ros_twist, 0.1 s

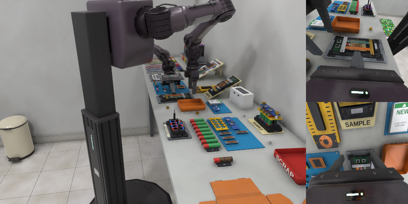R 452 -54 898, 0 0 -100, -56 -83 0, 82. L 389 33 874, -47 -71 -53, -84 55 0, 0. Base. Camera -562 -950 1391, 58 72 -39, 77 -64 -3

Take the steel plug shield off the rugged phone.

right_twist: {linear: {x: -0.120, y: 0.056, z: -0.022}, angular: {x: 0.00, y: 0.00, z: 0.00}}
right_gripper: {position: 0.082}
left_twist: {linear: {x: -0.002, y: 0.003, z: 0.001}, angular: {x: 0.00, y: 0.00, z: 0.00}}
left_gripper: {position: 0.000}
cmd_vel: {linear: {x: 0.000, y: 0.000}, angular: {z: 0.00}}
